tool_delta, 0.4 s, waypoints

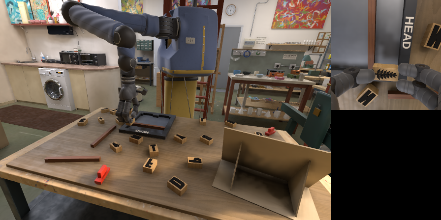R -158 321 694, 0 100 0, -25 0 -97, 36, tips 0 -30 159, 15 29 160, -15 29 160. Base. Camera 1266, 1 36 93, 100 -3 0

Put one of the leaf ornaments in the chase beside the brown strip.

R500501517500501499485t500511494i500491497m500491497 B500500500
